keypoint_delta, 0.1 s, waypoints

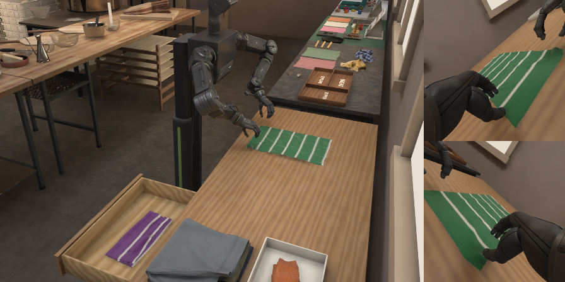R 224 944 1732, 22 97 12, 98 -21 -6, 31, tips 13 18 104, 17 61 105, 4 61 105, -11 61 102, -23 64 91. L 323 944 1962, 2 96 -27, -69 21 69, 31, tips 12 -18 104, 17 -61 106, 3 -61 105, -11 -62 102, -24 -63 92. Base. Camera 1836, 1 49 87, 100 -1 0

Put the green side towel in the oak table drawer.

R580490474484502484493505471t500499500i501501500m500500500r500500500l500500500 L567488448507504528523508531t500500500i501499500m500500500r500500500l500501501 B500500500
